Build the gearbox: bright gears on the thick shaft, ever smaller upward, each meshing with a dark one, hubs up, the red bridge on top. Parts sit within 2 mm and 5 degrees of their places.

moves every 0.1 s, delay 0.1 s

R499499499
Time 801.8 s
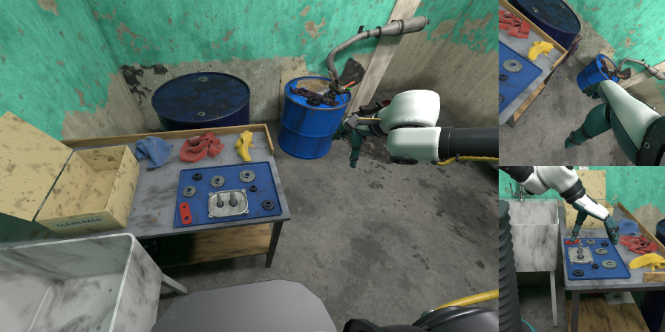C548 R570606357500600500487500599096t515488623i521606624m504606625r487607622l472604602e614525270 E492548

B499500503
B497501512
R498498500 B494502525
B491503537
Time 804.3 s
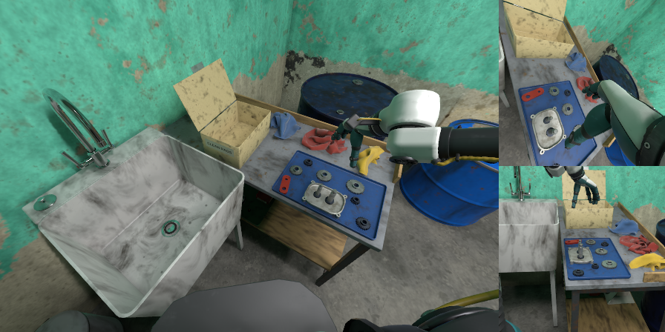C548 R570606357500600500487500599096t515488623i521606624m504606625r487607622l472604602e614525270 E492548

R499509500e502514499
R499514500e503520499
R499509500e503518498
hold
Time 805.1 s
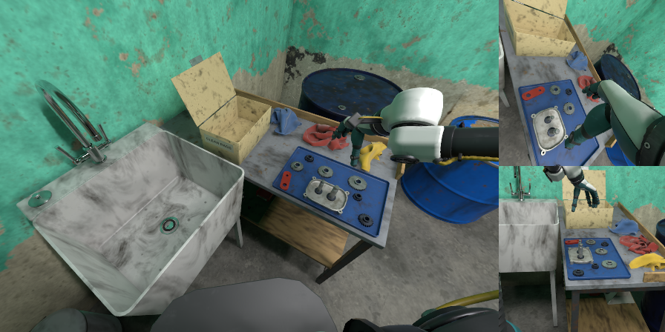C549 R570605356500600500487500599096t515488623i521606624m504606625r487607622l472604602e615526268 E492548

E499500
E484496
E456490
E424483
E402479
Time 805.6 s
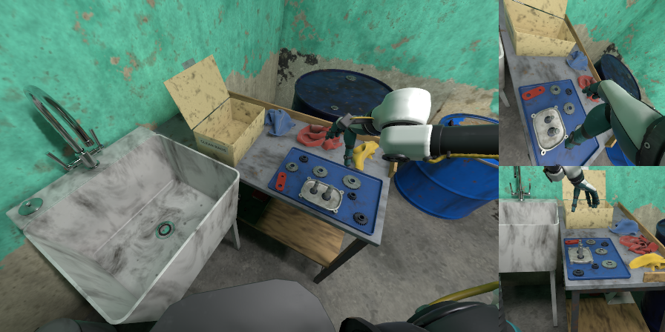C548 R562606360500600500481500598096t515488623i521606624m504606625r487607622l472604602e612526275 E489547

E400478
E418482
E449489
hold
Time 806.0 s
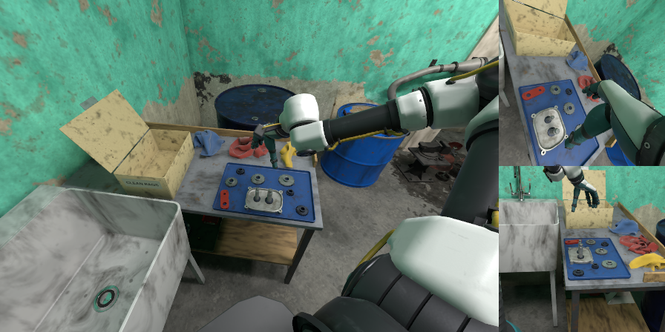C543 R506608374500600500444500583096t515488623i521606624m504606625r487607622l472604602e585528315 E466542

hold
hold
hold
hold
hold
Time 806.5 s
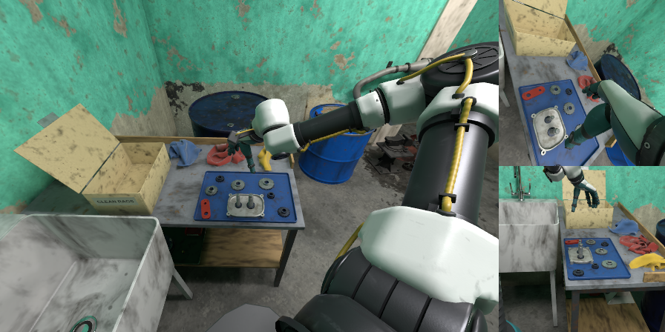C542 R494608374500600500437500578096t515488623i521606624m504606625r487607622l472604602e578529322 E461541

hold
Ri499500500m500490500r500497501
Ri497500500m500466493r500476499l501488505
Ri495500500m501445471r501442481l504457504
Ri495500500m502449457r502439455l507437481
Rm502471460r503460449l506449455
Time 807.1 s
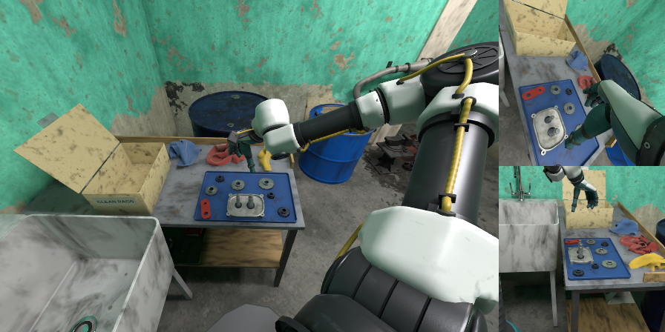C542 R494608374500600500437500578080t515488623i517605624m505561609r487565615l474577609e578529322 E461541

Rm501491478l503476457
Rm501498492
Rm500500495l500500494
Rm500500496r500500496l500500496
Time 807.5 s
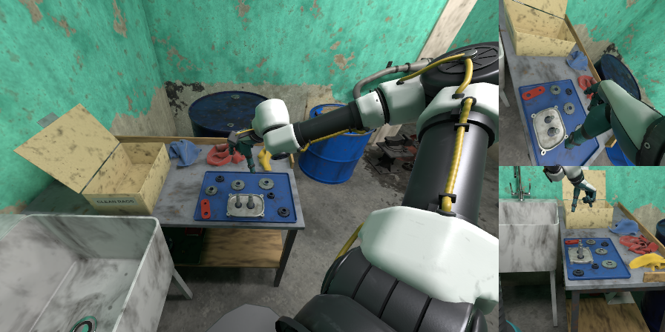C542 R494608374500600500437500578072t515488623i515605624m506544578r490540570l478539563e578529322 E461541

hold
R500498500r500500498
R502497504501501500500r500500499
R506496509502502501500
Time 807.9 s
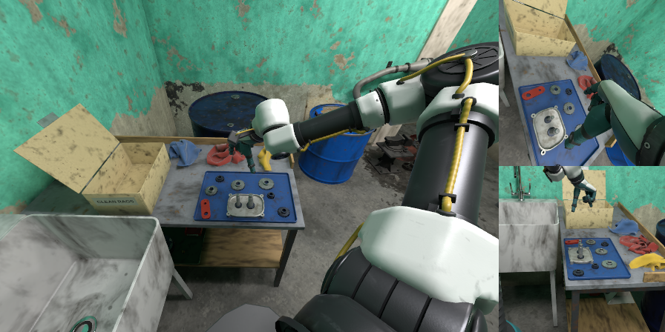C542 R494608374500600500437500578072t515488623i515605624m506544575r490540567l478539560e578529322 E461541

R511494515503503501500
R516494520503503501500
R520494524504504502500
R524496526504505502500
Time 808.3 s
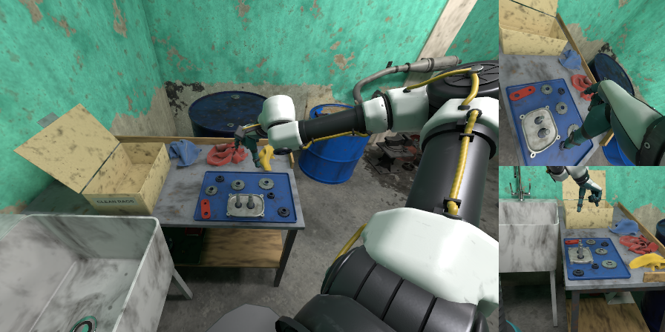C542 R499606381499600504440496580072t515488623i515605624m506544575r490540566l478539560e582534321 E461541

R527498526503505502500
R529502526502505501500
R528507523501505501500
R526512521499505502500
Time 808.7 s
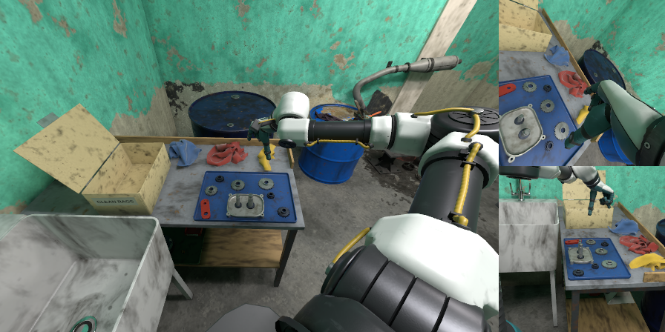C542 R510607392496600507446492584072t515488623i515605624m506544575r490540566l478539560e589549318 E461541

R523518517497503502500e504550493
R519522513497502502500e499551495
R513525508496500502500
R507525504495499502500
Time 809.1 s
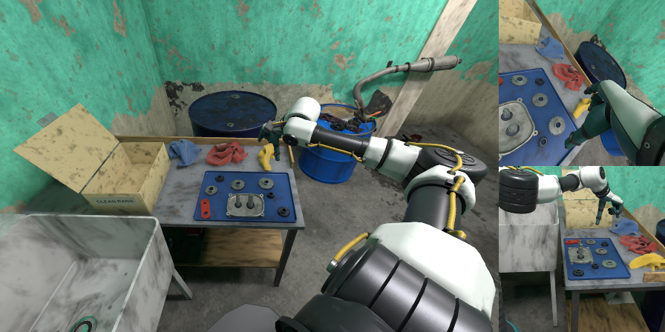C542 R519615398493600504449493586072t515488623i515605624m506544575r490540566l478539560e591568316 E461541

R502526501494498503500
R497525499495497503500
R495522498496497502500
R493518497496497502500
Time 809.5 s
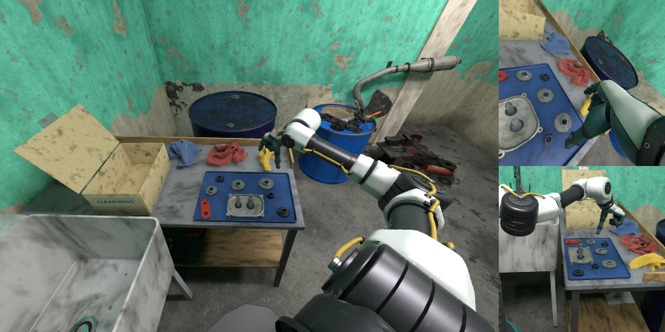C542 R519626398489599496446498584072t515488623i515605624m506544575r490540566l478539560e586585315 E461541

R493513497497497502500
R495508497498498501500
R497503498
hold
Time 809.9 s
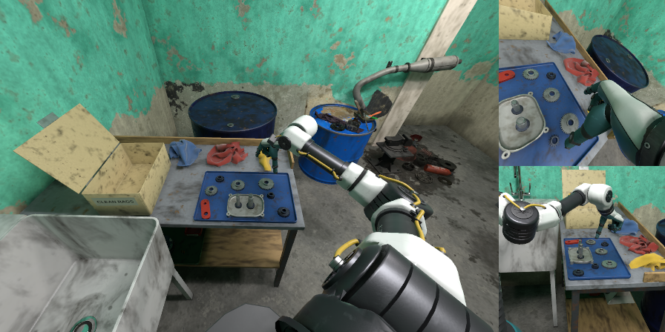C542 R517631398487599491444500583072t515488623i515605624m506544575r490540566l478539560e582593315 E461541

R499498498500500500500
hold
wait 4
R499497498
hold
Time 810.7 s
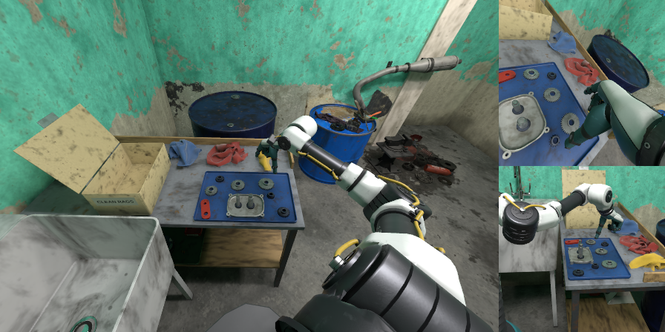C542 R517631397487599491444500583072t515488623i515605624m506544575r490540566l478539560e581594315 E461541

hold
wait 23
R500500498
R503509494500498500500
R506521490500496500500
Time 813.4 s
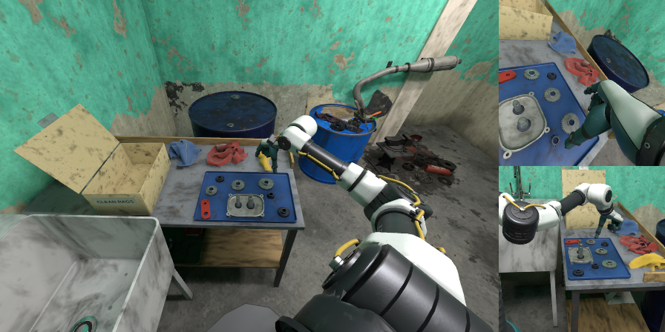C542 R517631397487599491444500583072t515488623i515605624m506544575r490540566l478539560e582593314 E461541

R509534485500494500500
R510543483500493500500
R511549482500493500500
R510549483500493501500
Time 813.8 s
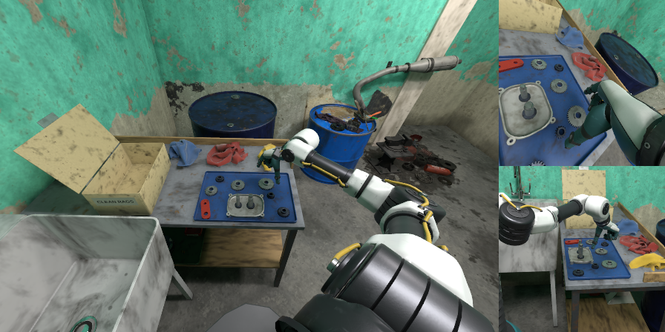C542 R520643392488599490438500578072t515488623i515605624m506544575r490540566l478539560e586593311 E461541

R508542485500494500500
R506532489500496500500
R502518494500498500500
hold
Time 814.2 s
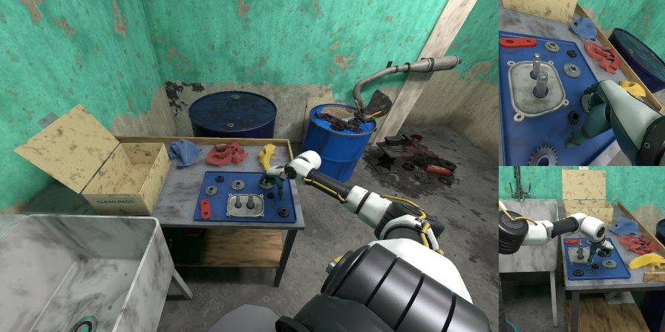C542 R524661387488599489432500573072t515488623i515605624m506544575r490540566l478539560e585600306 E461541

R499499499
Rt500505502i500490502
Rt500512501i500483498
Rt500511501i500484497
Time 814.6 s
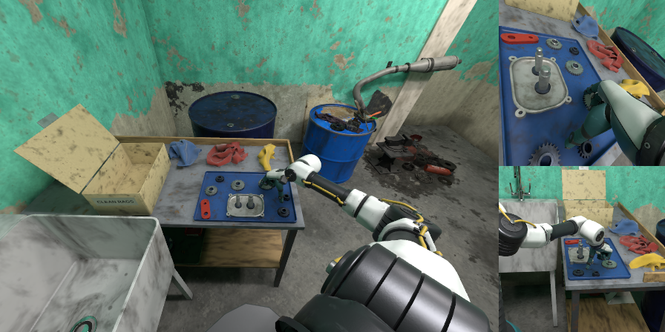C542 R524663386488599489431500573070t515488623i515604624m506544575r490540566l478539560e585601305 E461541

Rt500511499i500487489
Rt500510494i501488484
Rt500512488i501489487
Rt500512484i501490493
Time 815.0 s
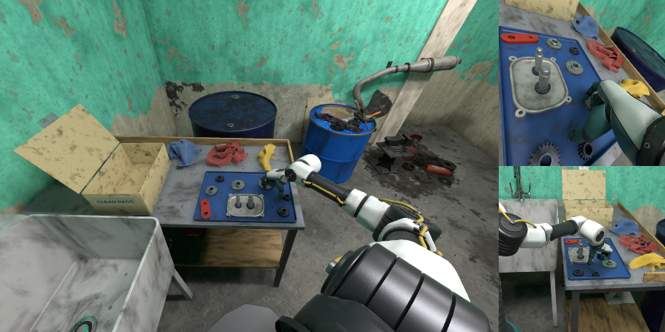C542 R524663386488599489431500573044t515504623i515581615m506544575r490540566l478539560e585601305 E461541

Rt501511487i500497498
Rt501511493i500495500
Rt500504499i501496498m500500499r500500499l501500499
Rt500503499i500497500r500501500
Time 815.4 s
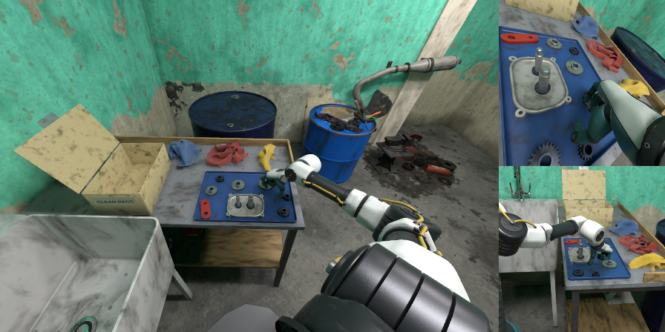C542 R524663386488599489431500573025t516518607i516573608m506544575r490540566l478539560e585601305 E461541

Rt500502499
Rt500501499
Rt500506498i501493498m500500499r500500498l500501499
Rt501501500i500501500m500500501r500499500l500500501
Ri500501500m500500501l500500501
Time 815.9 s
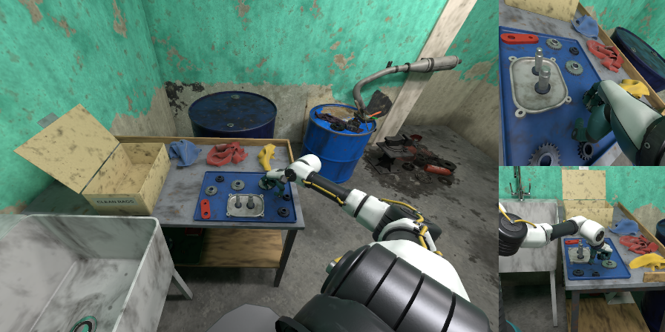C542 R524663386488599489431500573019t516523606i517569607m506544574r490541566l479539559e585601305 E461541

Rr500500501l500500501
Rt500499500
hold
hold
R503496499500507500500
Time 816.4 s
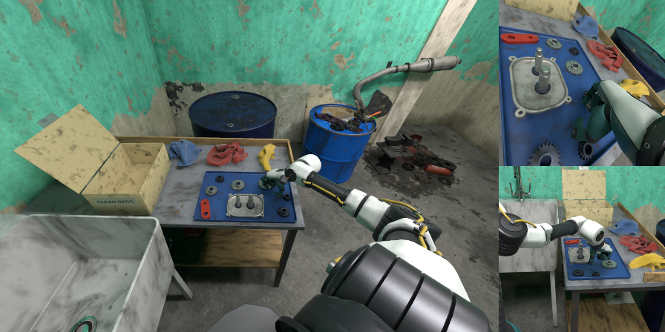C542 R524663386488599489431500573019t517523606i517570607m506544574r490540566l479539560e585601305 E461541

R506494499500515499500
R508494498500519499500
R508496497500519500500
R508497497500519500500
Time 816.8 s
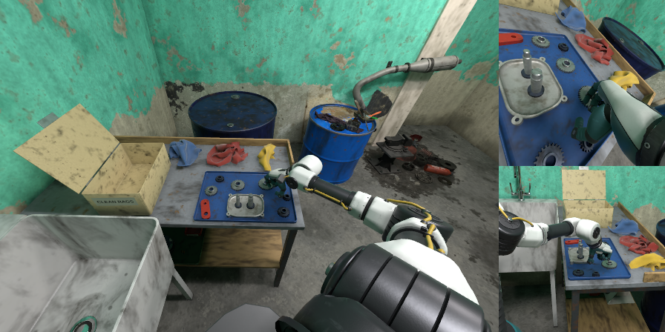C542 R527661386487599491446501584019t517523606i517570607m506544574r490540566l479539560e588598304 E461541

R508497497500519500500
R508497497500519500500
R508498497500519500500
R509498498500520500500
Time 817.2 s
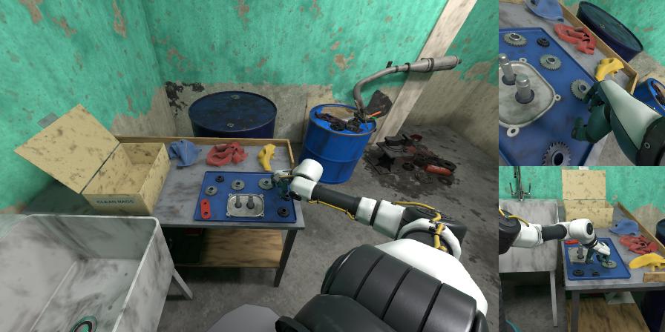C542 R530661386485599495470501595019t517523606i517570607m506544574r490540566l479539560e592596301 E461541

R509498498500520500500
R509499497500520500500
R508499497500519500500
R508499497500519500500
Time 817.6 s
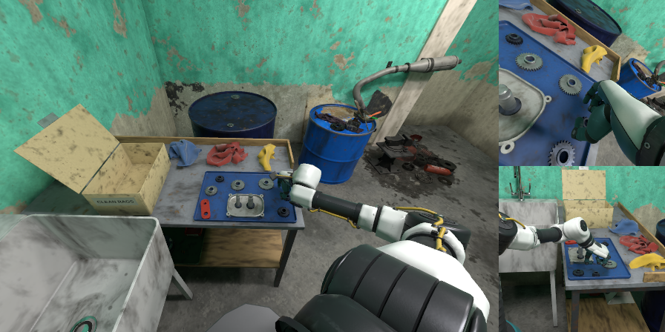C542 R534661385484599499497500600019t517523606i517570607m506544574r490540566l479539560e593596299 E461541

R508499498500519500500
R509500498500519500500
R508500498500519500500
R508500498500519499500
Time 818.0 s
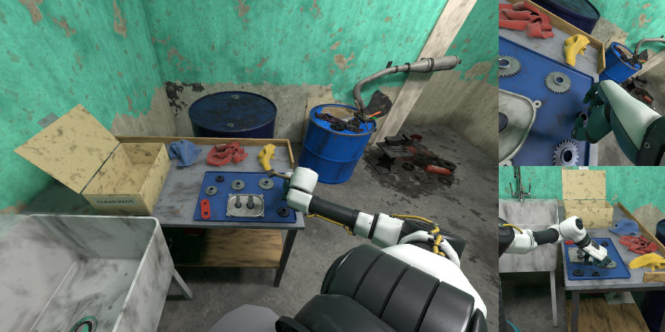C542 R538661385484599503523500597019t517523606i517570607m506544574r490540566l479539560e591601297 E461541

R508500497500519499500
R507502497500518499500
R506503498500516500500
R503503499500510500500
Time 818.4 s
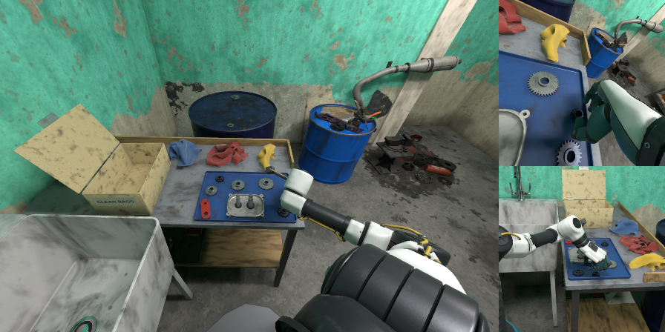C542 R541662384486599507547500588019t517523606i517570607m506544574r490540566l479539560e587608294 E461541

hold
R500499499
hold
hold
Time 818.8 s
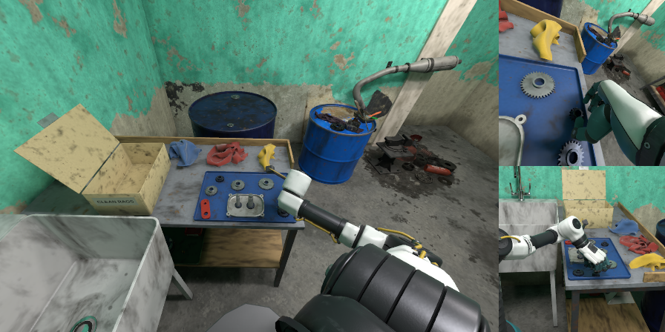C542 R542663384486599508552500585019t517523606i517570607m506544574r490540566l479539560e584611293 E461541

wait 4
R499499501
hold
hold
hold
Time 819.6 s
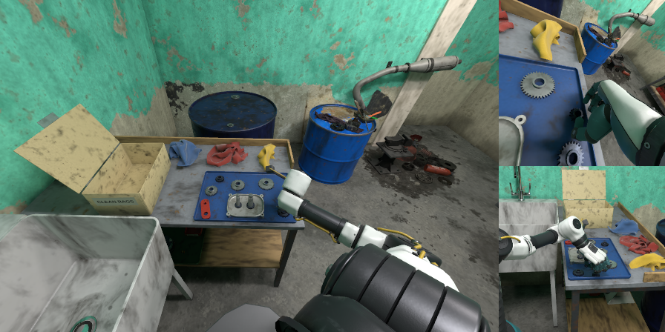C542 R542663384486599508552500585019t517523606i517570607m506544574r490540566l479539560e584612293 E461541

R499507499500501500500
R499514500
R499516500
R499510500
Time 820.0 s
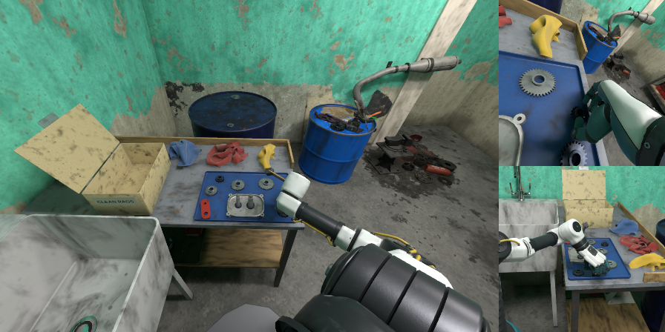C542 R542667384486599508553500585019t517523606i517570607m506544574r490540566l479539560e582614292 E461541

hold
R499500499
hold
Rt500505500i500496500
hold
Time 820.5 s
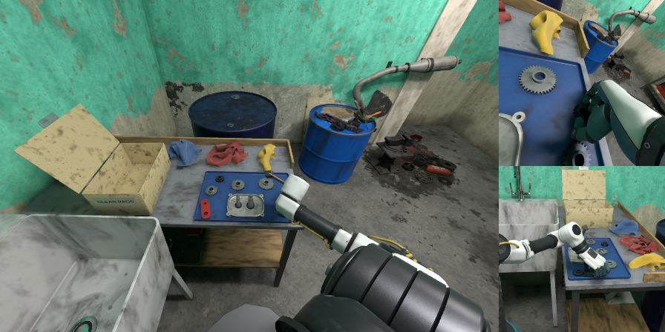C542 R542669384486599508553500585019t517523606i517570607m506544574r490540566l479539560e580617291 E461541

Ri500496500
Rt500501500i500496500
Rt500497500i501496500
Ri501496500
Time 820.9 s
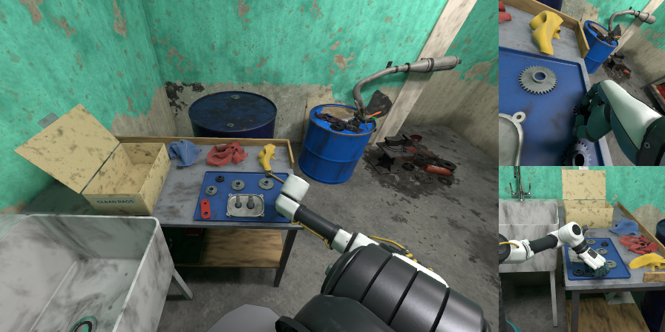C542 R542669384486599508553500585012t517527606i517565607m506544574r490540566l479539560e580617291 E461541

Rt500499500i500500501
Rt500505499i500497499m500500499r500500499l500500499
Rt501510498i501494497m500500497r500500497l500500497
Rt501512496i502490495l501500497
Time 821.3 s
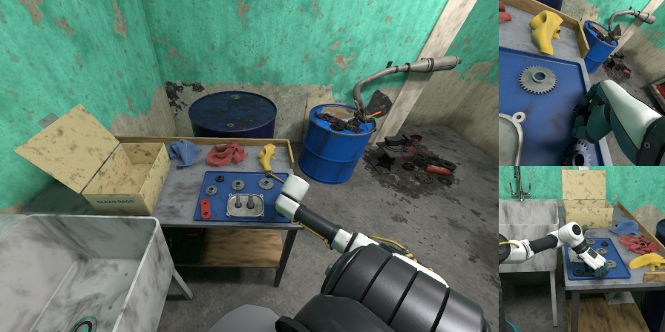C542 R542669384486599508553500585011t517527606i518563608m506544574r490540565l479539559e580617291 E461541

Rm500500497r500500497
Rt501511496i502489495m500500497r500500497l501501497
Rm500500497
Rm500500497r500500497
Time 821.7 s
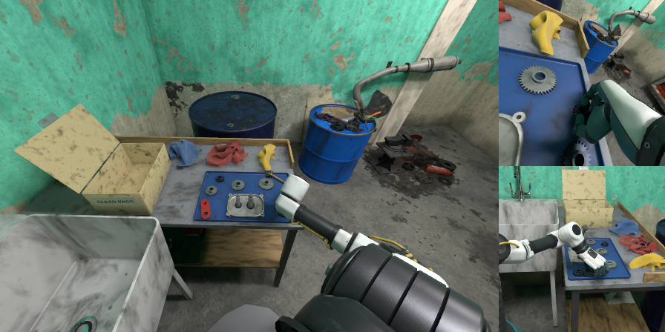C542 R542669384486599508553500585009t518529606i519563608m506544570r491540562l479540556e580617291 E461541

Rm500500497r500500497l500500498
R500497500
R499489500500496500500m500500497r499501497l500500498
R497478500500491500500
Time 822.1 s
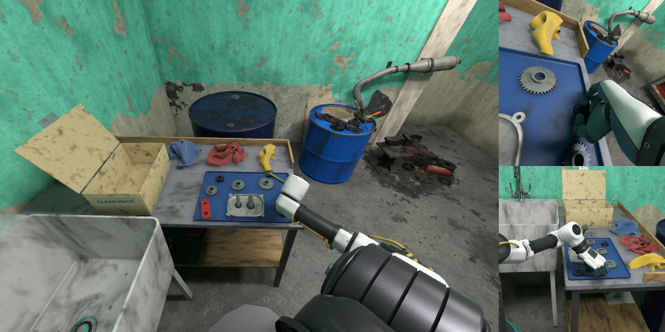C542 R542668384486599508552500585009t518530607i519563608m506544567r491540559l479540553e580617291 E461541

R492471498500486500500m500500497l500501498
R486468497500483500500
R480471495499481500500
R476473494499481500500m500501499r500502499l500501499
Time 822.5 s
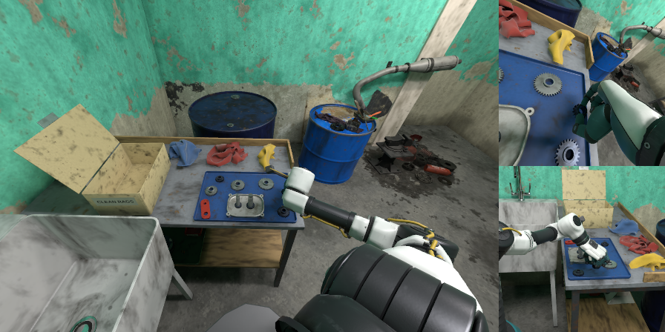C542 R538658384485599506535500594009t518530607i519563608m506544564r490541557l478541551e589604296 E461541

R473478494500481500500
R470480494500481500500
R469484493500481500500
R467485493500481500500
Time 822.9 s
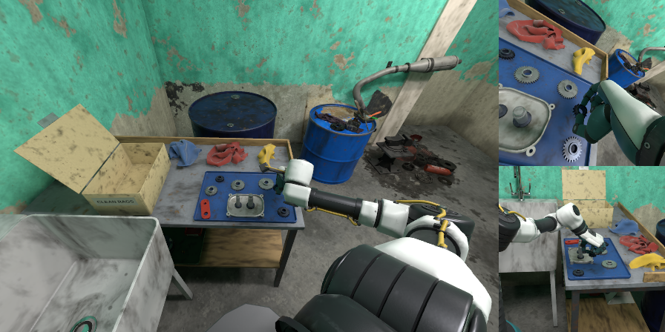C542 R528649381485599501509500600009t518530607i519563608m506545563r490543556l478542551e593593301 E461541

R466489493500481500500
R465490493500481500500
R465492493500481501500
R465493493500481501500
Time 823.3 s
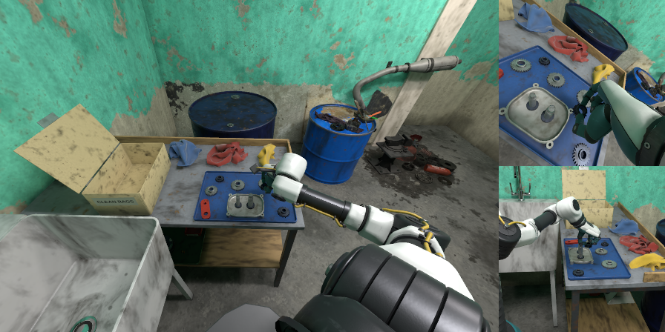C542 R515646378485599497483501599009t518530607i519563608m506545563r490543556l478542551e587602301 E461541

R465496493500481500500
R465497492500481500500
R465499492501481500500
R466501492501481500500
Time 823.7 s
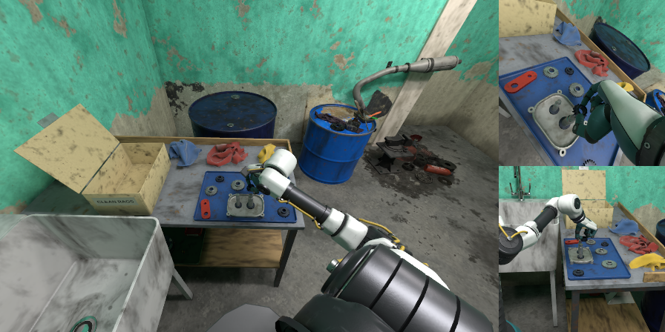C542 R501644375486599493458501591009t518530607i519563608m506545563r490543556l478542551e575615300 E461541

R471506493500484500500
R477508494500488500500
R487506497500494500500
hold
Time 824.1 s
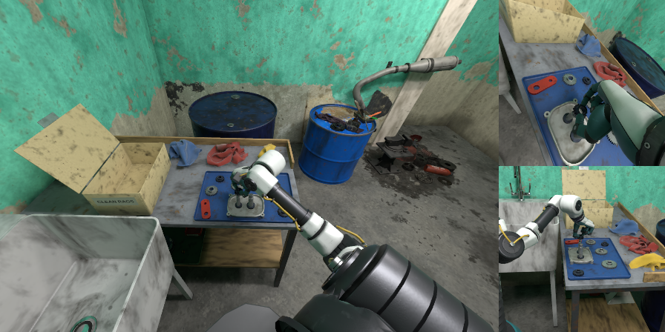C542 R491647373487599490441500581009t518530607i519563608m506545563r490543556l478542551e561623299 E461541

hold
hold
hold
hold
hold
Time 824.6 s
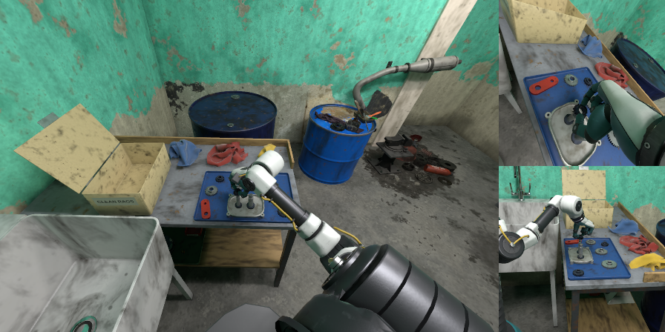C542 R490648373487599490440500580009t518530607i519563608m506545563r490543556l478542551e560624299 E461541

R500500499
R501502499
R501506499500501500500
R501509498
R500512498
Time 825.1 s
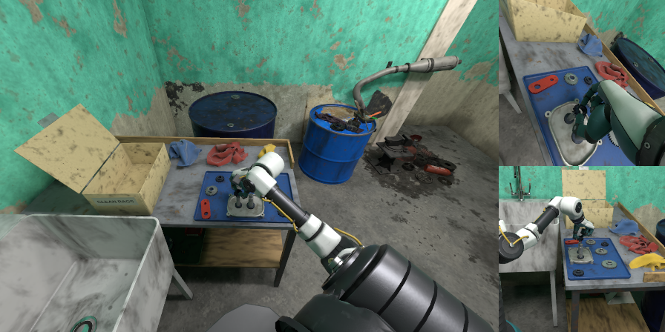C542 R491650373487599490441500581009t518530607i519563608m506545563r490543556l478542551e560625299 E461541

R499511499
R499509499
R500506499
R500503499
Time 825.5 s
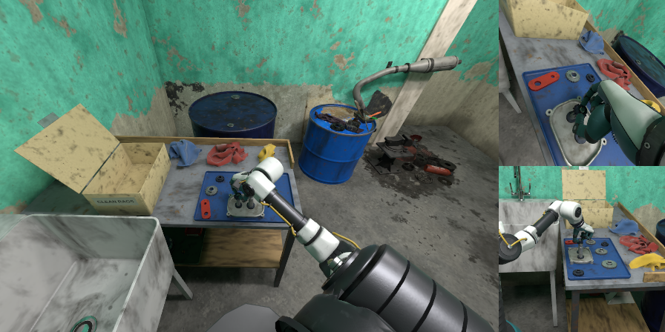C542 R491654373487599490441500581009t518530606i519563608m506545563r490543556l478542551e559626296 E461541

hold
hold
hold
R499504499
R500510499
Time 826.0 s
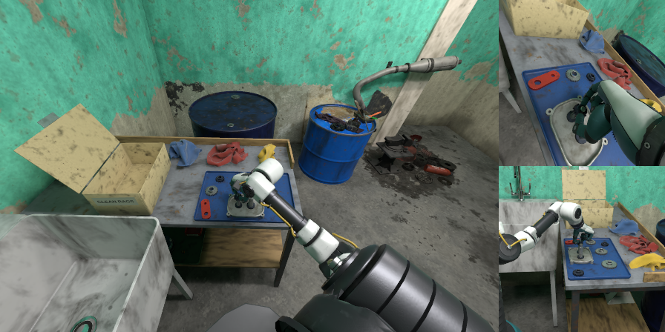C542 R491655373487599490441500581009t518530606i519563608m506545563r490543556l478542551e559627296 E461541

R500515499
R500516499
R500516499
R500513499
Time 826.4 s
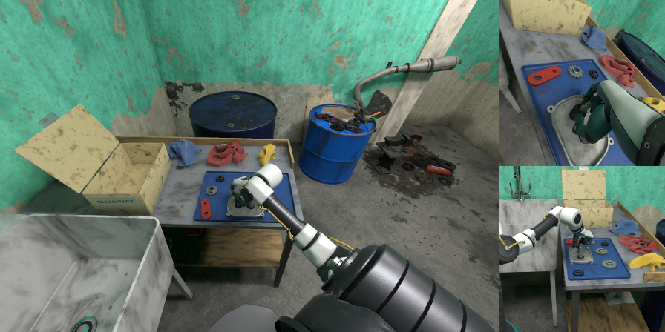C542 R491661373487599490441500581009t518530606i519563608m506545563r490543556l478542551e557628294 E461541

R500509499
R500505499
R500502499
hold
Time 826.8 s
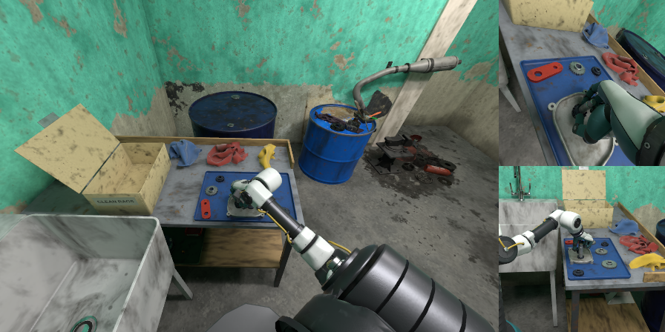C542 R491665373487599490441500581009t518530606i519563608m506545563r490543556l478542551e556629293 E461541

hold
Rt500507497i501491495
Rt500502499i500497499
Rt500499500i500501500
Rt500496500i500503500
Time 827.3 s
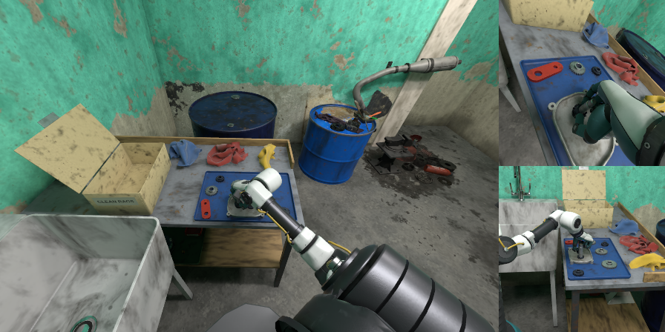C542 R491665373487599490441500581009t519530606i518563608m506545563r490543556l478542551e556629292 E461541

R499499499t499494500i500505500
Rt499494500i499506499m500499505r500500503l500498504
Rt499497500m500499506r500499504l500499503
Rt499500500i498504500m500500507r500498507l501498506
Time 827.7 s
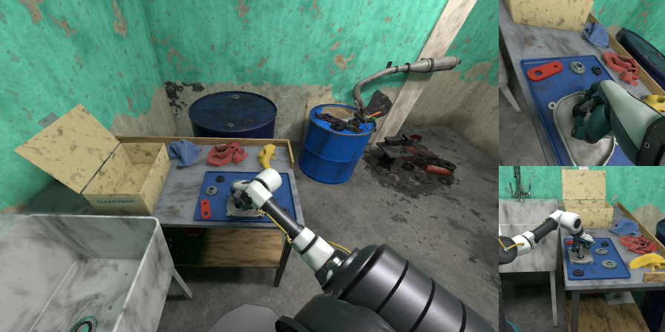C542 R491665373487599490441500581018t518524606i518569608m506544565r490543557l478541552e556629292 E461541

R499496499i499500500m500500506r500499504
R499486499m500500505r500501504l500500503
R500474499t500497500i500502500r500500502l500500502
R500464500500501500500m500500502r500500502l500500502
